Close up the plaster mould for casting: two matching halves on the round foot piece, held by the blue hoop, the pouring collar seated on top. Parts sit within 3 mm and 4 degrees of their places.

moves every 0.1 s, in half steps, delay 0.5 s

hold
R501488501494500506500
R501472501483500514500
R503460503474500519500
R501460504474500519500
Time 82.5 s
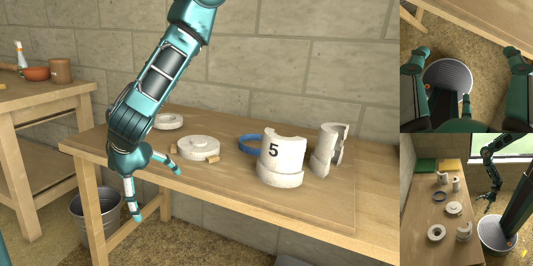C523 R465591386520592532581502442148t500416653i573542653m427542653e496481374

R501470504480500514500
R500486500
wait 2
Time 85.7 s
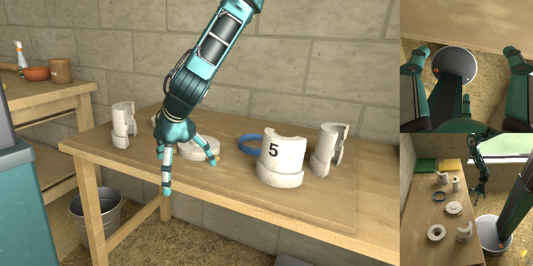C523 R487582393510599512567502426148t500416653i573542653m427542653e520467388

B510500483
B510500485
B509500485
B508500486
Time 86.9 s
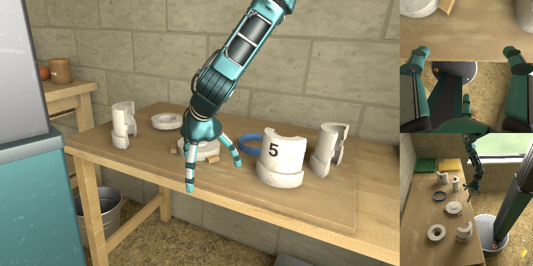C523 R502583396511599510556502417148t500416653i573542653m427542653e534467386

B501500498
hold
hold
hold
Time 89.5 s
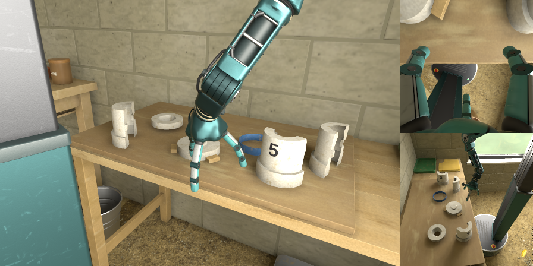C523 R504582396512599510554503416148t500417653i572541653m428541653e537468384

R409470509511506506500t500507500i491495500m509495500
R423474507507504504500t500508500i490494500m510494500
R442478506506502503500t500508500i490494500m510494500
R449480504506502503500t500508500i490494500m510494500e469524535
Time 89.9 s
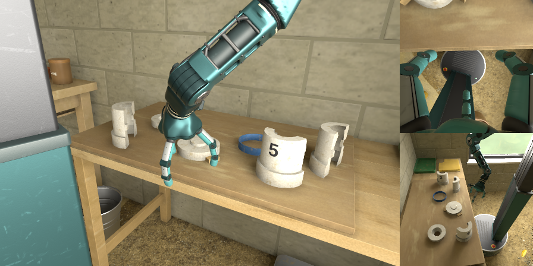C523 R486578393509598518551511414121t500430653i559534653m441534653e535475375

R446478501506504503500t500508500i491495500m509495500e467528515
R429472501507504504500t500508500i496497500m504497500
R414464502507506504500t500508500i496498500m504498500
R405460502507506504500t500507500i499499500m501499500
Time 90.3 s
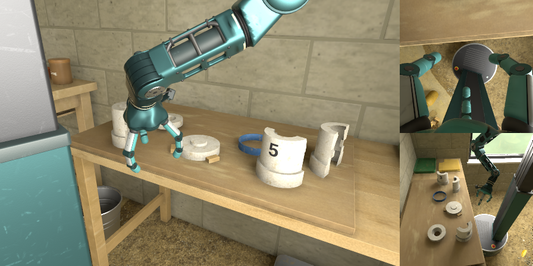C523 R467572393506597524546519413098t500438653i548528653m452528653e528484371

R408462508506506506500t500507499i489494498m511494498
R415464523506506506500t500503500i499499500m501499500
R422466543504506504500t500503499i497499499m503499499
R433470563503506506500t500502500i504502500m496502500
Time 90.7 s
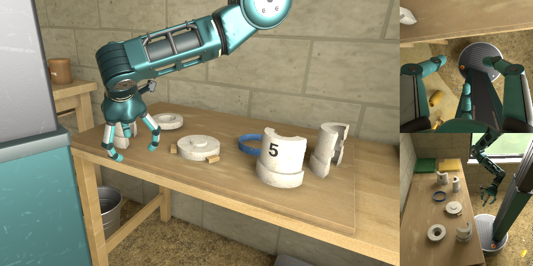C523 R455567394504596528544524413076t500448653i538522653m462522653e520490374

R444474578503506506500
R454478588501506504500
R464480592501506504500
R475484596501506504500
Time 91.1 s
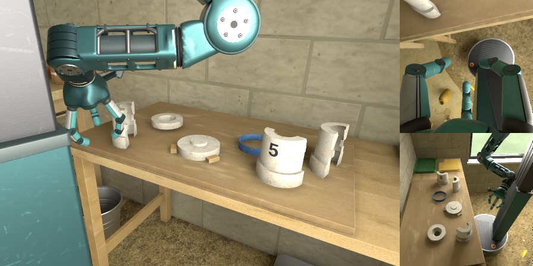C523 R435558396501595532539529412061t500457652i532518652m468518652e507499366

R486488599498506504500
R497492602497506503500
R507492601497506503500
R516496598496506504500
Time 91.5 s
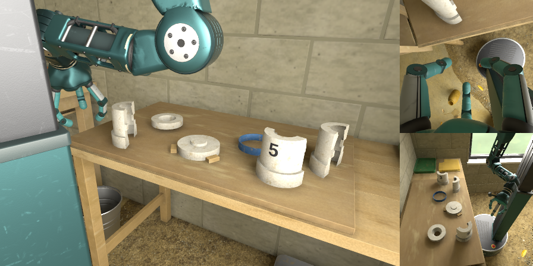C523 R422553411500595533534531411065t500459652i535520652m465520652e491505356

R523498597496508504500
R530500596496508504500
R532506589494506500500
R528522576489506491500
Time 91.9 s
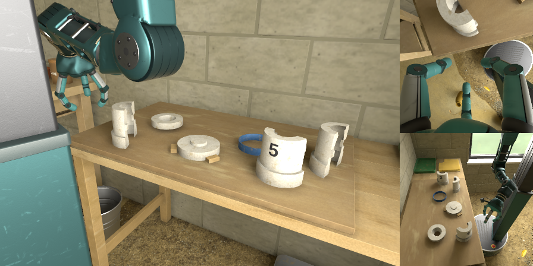C523 R418550432499595531529530409065t500459652i535520652m465520652e475508357

R518536557485506484500
R506542536482506481500
R501538518485504481500
R500520506
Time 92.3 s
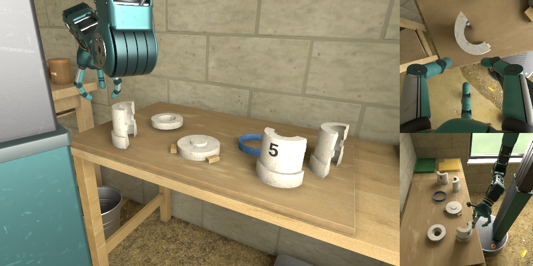C523 R422549453498596527523527407065t500459652i535520652m465520652e464509367

hold
R500500497
R500500497
hold
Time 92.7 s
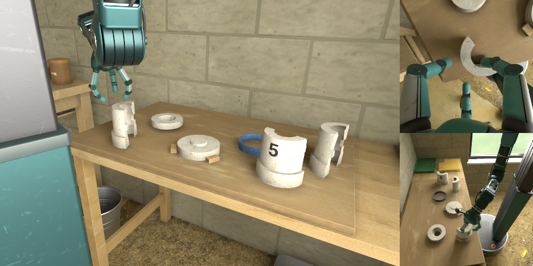C523 R426556466509598517521515403065t500459652i535520652m465520652e457506382

hold
R499508501
R500518500
R501524499
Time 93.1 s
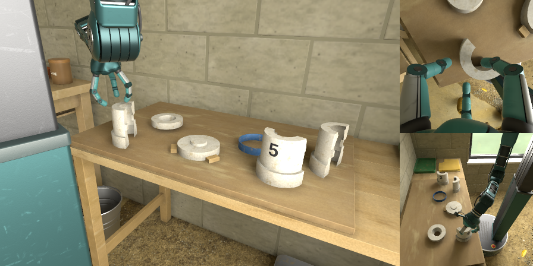C523 R427558467514598514521511403065t500459652i535520652m465520652e455506384

R501526499t500501500
R500526500t500506500i495497500m505497500
R500528500t500512500i490494500m510494500
R500526500t500512500
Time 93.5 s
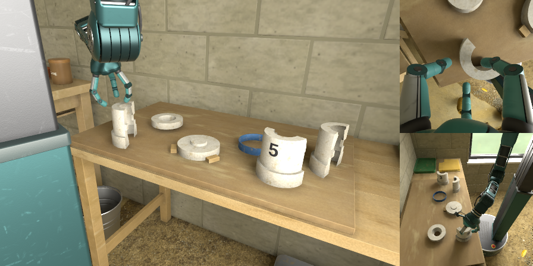C523 R426559467514598514521511403065t500459652i535520652m465520652e455506384

R500524500t500512500i490494500m510494500
R500516500t500503499i496498499m504498499
Rt500511496i486492495m514492495
Rt500516493i479488490m520488490
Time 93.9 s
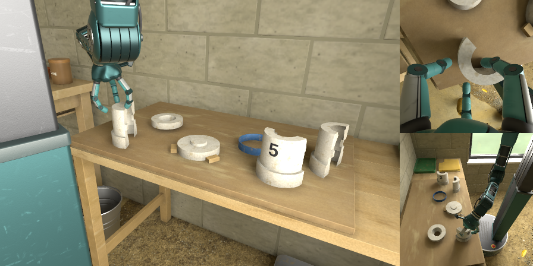C523 R427564467514598514521511403063t500460652i535520652m465520652e455506384

Rt500517493i479488489m519489490
Rt500517492i476486486m520488488
R503482500500502500500i475485486
R506460500t500514494i476486487m519490490
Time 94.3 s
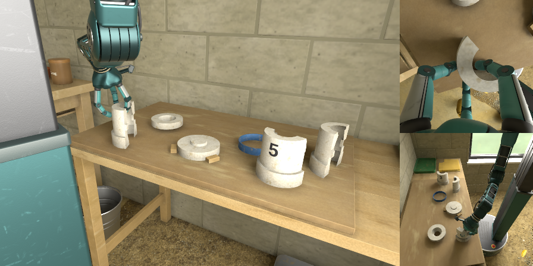C523 R426569467514598514521511403037t500474652i524514652m477514652e455505385

R520440498508514506500t500512494i477487488m518490490
R543430493515528513500t500511495i478487488m517491491
R564440489518542519500m516492491
R574458488519548523500t500510496i479488489m516492492
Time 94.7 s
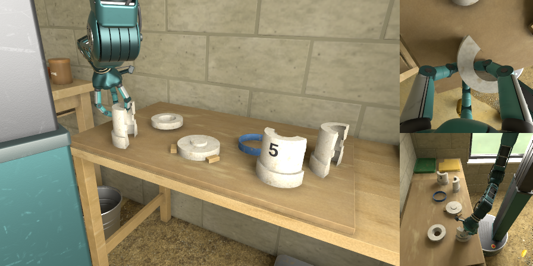C523 R426570467513598514521511403030t500478650i523513651m481511650e455505385

R581472487518552525500m515493492
R582472488514556523500m515493492
R584472489509558521500m515494493
R585474488507558519500t500509496i480488490m514494493
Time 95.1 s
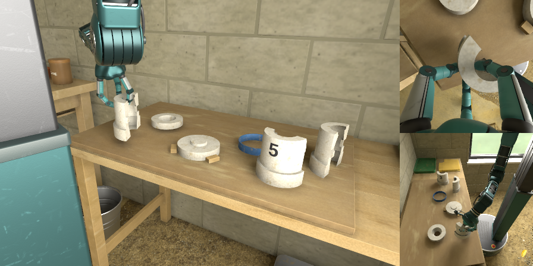C523 R431560466510598518510517402029t500479650i523513652m482511650e458507380

R587474487502560517500m514495493
R587474487498560513500t500508496i481489490m514495493
R584480489493560510500m513496493
R584488489486560508500m513496494
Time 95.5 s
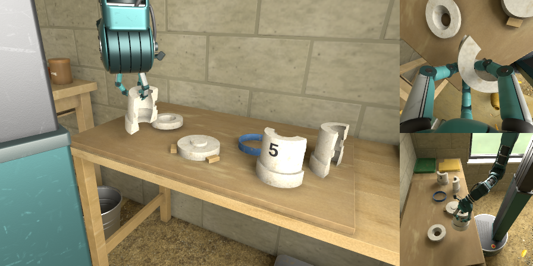C523 R448552464500596528469526409029t500479650i523514652m482511650e465509370

R581498492481560507500i478487489m514496494
R581506492477558505500i478487488m514496493
R578514492474556505500m514496493
R578518492472556502500t501508497i479487489m514497494
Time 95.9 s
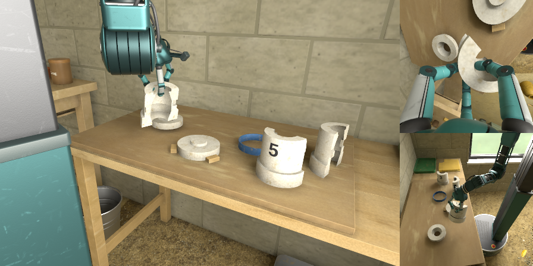C523 R466547462500595530430521432029t500479650i524514652m482510650e466509369

R574522493470556501500t501508497m514497494
R571526493469554496500t501508497m514497494
R561524495472544496500i480488489m514497493
R547518497477534497500t501508497m514498494
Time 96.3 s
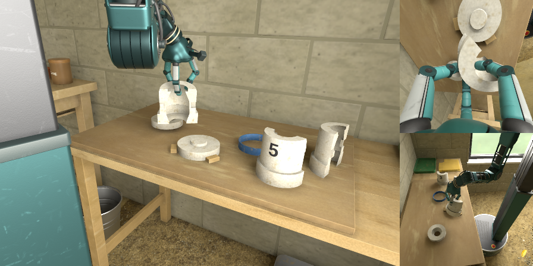C523 R484547460505598517406511467029t500479650i524514652m482510650e467507380

R527510496486520497500t501507497m514498494
Rt501507497i480488490m514498494
Rt501507497i480488490m513499494
R499494499500500500500t501507497i481488490m513499495
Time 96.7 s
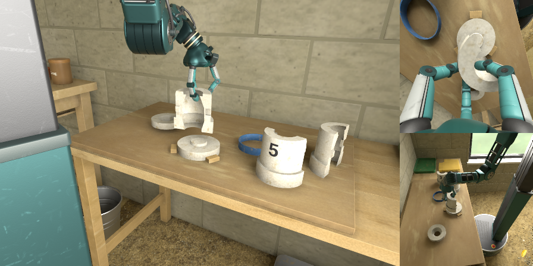C523 R500553458507600494400508506029t500479650i524514652m482510650e471502398

R499496499t501506498i481488490m513499495
R499504501503500503500t501506498i480488490m513499495
R499514501507498504500t501506498i481488490m513499495
R499520501508498506500t501506497i481488490m512500495
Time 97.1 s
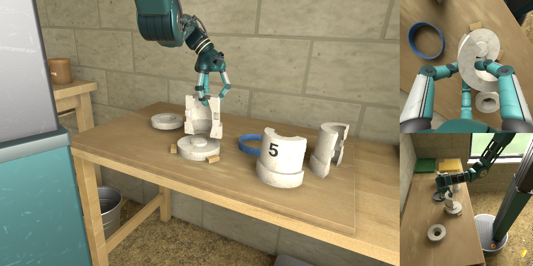C523 R507557458507598481403511521029t500479650i524514652m482510650e475497407

R499520499507498504500t501506497i482488490m512500495
R497512497506498503500t501505498m511501496
R496506493503498503500t501506497i480487489m512500495
R496500493t501506497i479487488m513500495
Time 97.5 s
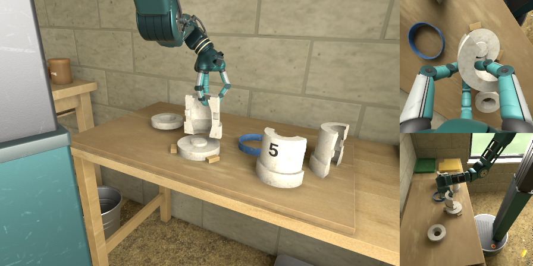C523 R507557458507598482403511521029t500478651i524514652m482510650e475497407

R496498490t501506497i479487488m513500495
R495498491t501507497i477486487m514500494
R496500493t501507497i477486487m514500494
Rt501507497i478486487m514500494
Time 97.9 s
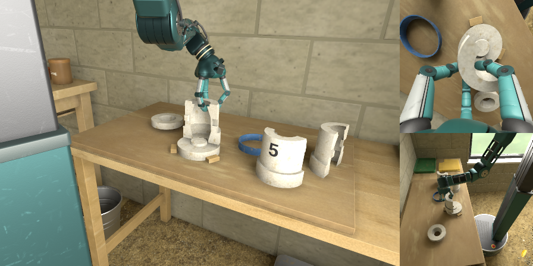C523 R507561458504599487402507520030t500478651i524514652m482510650e475498404

Rt501507497i478486487m514500494
Rt501507497i478486487m514500494
Rt501507497i478486487m514500494
R499500499500500500500t501507498i480487489m511497496
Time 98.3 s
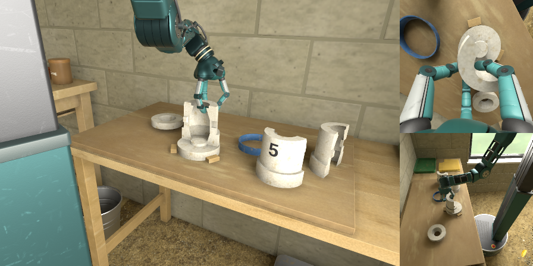C523 R506562456504599488402506520029t500478650i524514652m482510650e474500402

R499498499t500503499i490494496m506500498
R499496499t500499500i500500501m499500500
R500496500i501500500
Rt500498500i501501500m498501500
Rt500498500i501501499m498501500
Rt500496500i502501499m497502500
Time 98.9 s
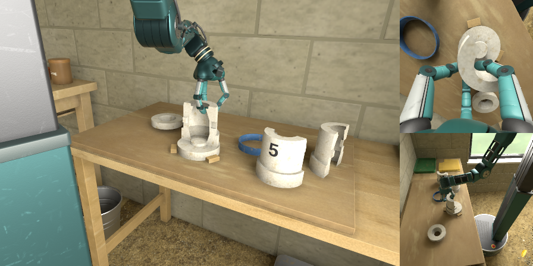C523 R506563456504599488402506520029t500479650i524514652m482510650e474500401

Rt500488501i508505500m490506502
Rt500487501i509505500m488507502
Rt500490501i506503500
Ri502501500m494503501
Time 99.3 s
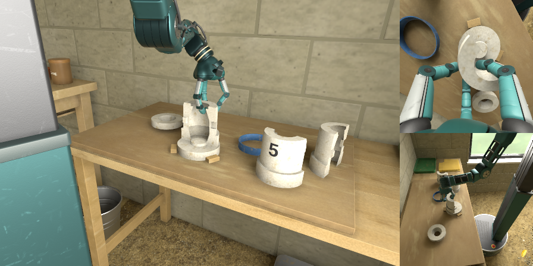C523 R505562456504599488402506520034t500476651i526515653m480511650e474500401

R500494500t500496500i501501500m496503500
R500472500t500497500
R501448499
R509428495504502499500
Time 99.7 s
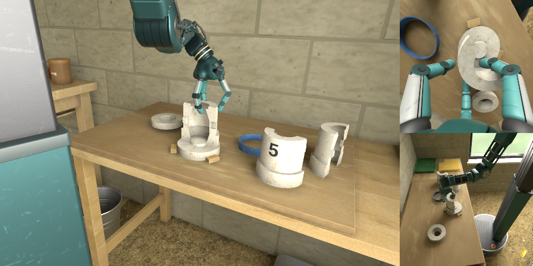C523 R505562456504599488402506520055t500464652i533519652m471517652e474500401

R520424492510506496500
R537440484519512491500
R554462476524518488500
R566478473529520487500
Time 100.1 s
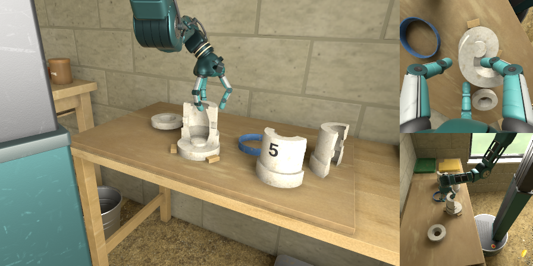C523 R505558456504599488402506520063t500460652i535520652m466520652e474500401

R570486472529520487500
R574486471527522488500
R580486471527526491500
R589484468524528491500
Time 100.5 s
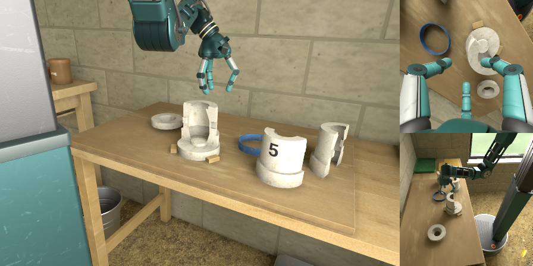C523 R511544454508600498404508527064t500459652i535520652m465520652e475501398

R597482466520530492500
R603480466513532496500
R604480465507532499500
R604480465500534503500
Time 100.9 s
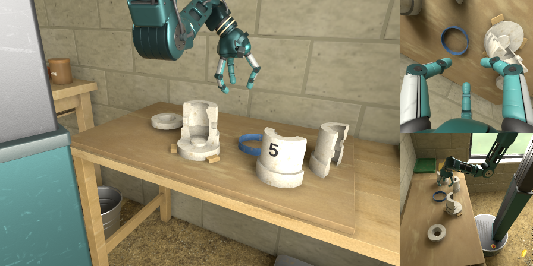C523 R527540449517597517410508543064t500459652i535520652m465520652e477505389

R606480466497534506500
R604478467491534508500
R604480467488534511500
R600480469486532511500
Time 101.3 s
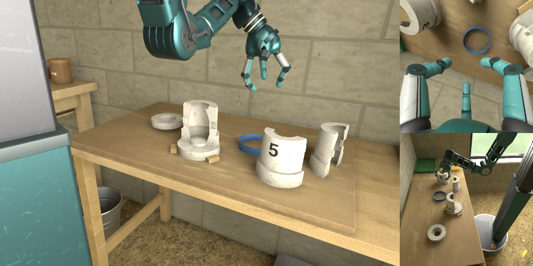C523 R549536442525594525423504563064t500459652i535520652m465520652e483504387

R593480470486530511500
R574484476488526508500
R550490483491518505500
R523494492494508503500
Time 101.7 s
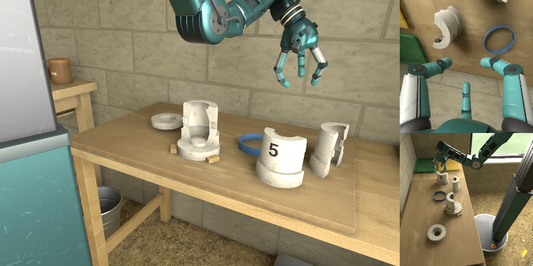C523 R571532435525596515440503580064t500459652i535520652m465520652e498497395

R506496497
hold
hold
R500502500
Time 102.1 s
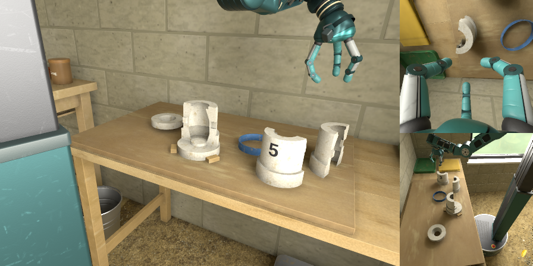C523 R589529430520598502458507590064t500459652i535520652m465520652e517480403

R500510500e500508500
R500524500e500522500
R500538500e500536500
R500548500e500542500
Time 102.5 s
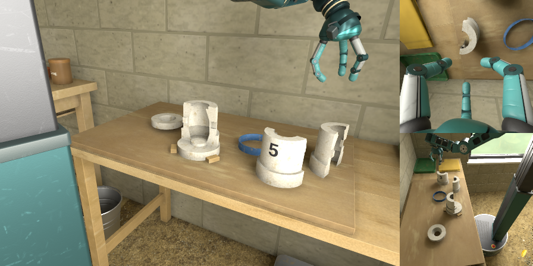C523 R591528429519598500460508591064t500459652i535520652m465520652e521476405

R500550500e500542500
R500544500e500540500
R500540500e500540500
R500538500e500540500
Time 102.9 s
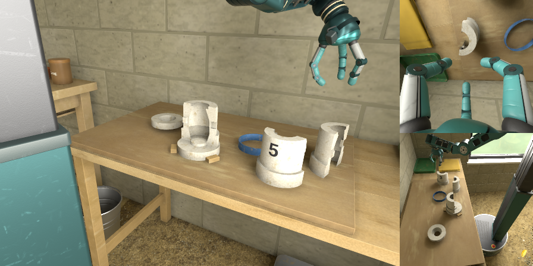C523 R591532429519598500460508591064t500459652i535520652m465520652e521478405

R500538500e500540500
R500538500e500540500
R500538500e500540500
R500538500e500540500
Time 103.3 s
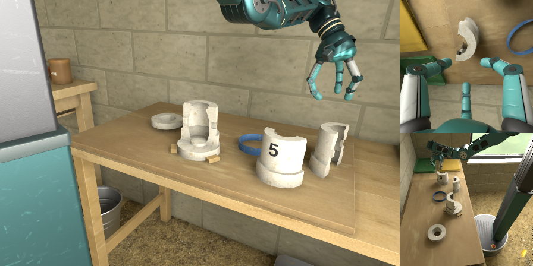C523 R591542429519598500460508591064t500459652i535520652m465520652e521486405

R500540500e500540500
R500534500e501540501
R500520500e501532501
hold
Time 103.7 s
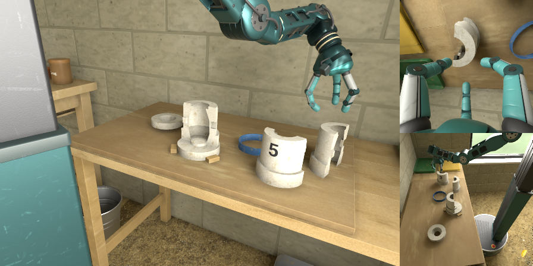C523 R591550429519598500460508591064t500459652i535520652m465520652e521495405

hold
hold
hold
hold
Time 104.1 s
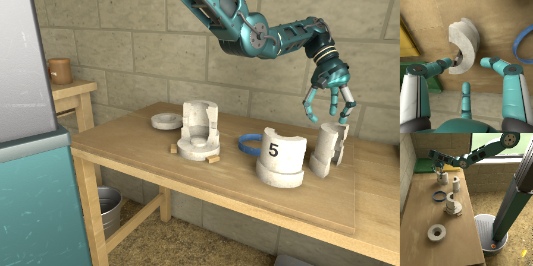C523 R591558429519598500460508591064t500459652i535520652m465520652e521504405

R500512500
R499522501
R499528501
R500528500t500502500i498499500m502499500
R500528500t500507500i493496500m506496500
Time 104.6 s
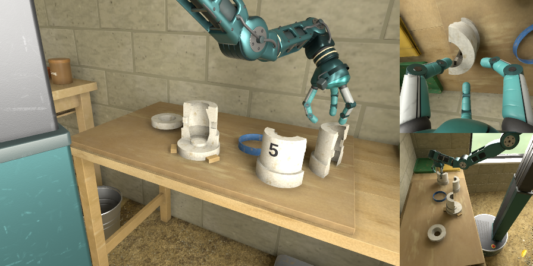C523 R591558429519598500460508591064t500459652i535520652m465520652e521505405

R500526500t500511500i490494500m510494500
R499526499t500511500i490494500m510495500
R500524500t500510500i491495500m509495500
R500514500t500504499i494497498m505497498
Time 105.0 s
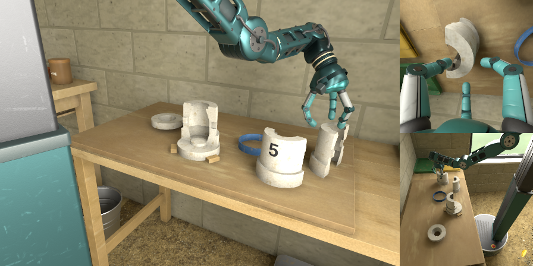C523 R591562429519598500460508591064t500459652i535520652m465520652e521506405

R499504501t500512495i484491492m516491493
Rt500519491i475486486m524486486
R500500500499500499500t500521490i476486486m524486486
Rm522487487
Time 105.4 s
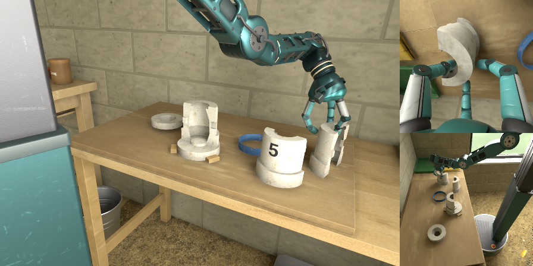C523 R591568429519598500460508591044t500469652i526515652m473515652e521505405

Rt500521490
R500494497m521487488
R499474499499498499500i479487487m520487488
R497452500499494499500i480487488m520487488
